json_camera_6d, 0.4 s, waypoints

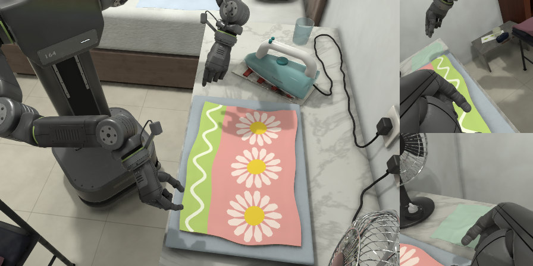R -45 145 707, 71 44 55, -2 79 -61, 17, tips 13 18 104, 13 60 106, 5 36 63, -8 34 56, -18 33 50. L 18 -163 944, -25 55 80, 22 -77 60, 17, tips 13 -18 104, 13 -60 106, 5 -36 63, -8 -34 56, -18 -33 50. Camera 1555, 0 -61 -79
{"right": {"position": [-0.045, 0.145, 0.707], "rotation": [0.705, -0.422, -0.570, -0.021, 0.791, -0.611], "gripper": 0.017, "thumb": [0.013, 0.018, 0.104], "index": [0.013, 0.060, 0.106], "middle": [0.005, 0.036, 0.063], "ring": [-0.008, 0.034, 0.056], "little": [-0.018, 0.033, 0.050]}, "left": {"position": [0.018, -0.163, 0.944], "rotation": [-0.943, -0.325, -0.075, 0.218, -0.770, 0.600], "gripper": 0.017, "thumb": [0.013, -0.018, 0.104], "index": [0.013, -0.060, 0.106], "middle": [0.005, -0.036, 0.063], "ring": [-0.008, -0.034, 0.056], "little": [-0.018, -0.033, 0.050]}}

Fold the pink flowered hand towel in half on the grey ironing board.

{"right": {"position": [-0.044, 0.190, 0.766], "rotation": [0.705, -0.422, -0.570, -0.021, 0.791, -0.611], "gripper": 0.017, "thumb": [0.013, 0.018, 0.104], "index": [0.013, 0.060, 0.106], "middle": [0.005, 0.036, 0.063], "ring": [-0.008, 0.034, 0.056], "little": [-0.017, 0.033, 0.051]}, "left": {"position": [0.019, -0.115, 1.002], "rotation": [-0.943, -0.325, -0.075, 0.218, -0.770, 0.600], "gripper": 0.017, "thumb": [0.013, -0.018, 0.104], "index": [0.013, -0.060, 0.106], "middle": [0.005, -0.036, 0.063], "ring": [-0.008, -0.033, 0.056], "little": [-0.018, -0.033, 0.050]}}
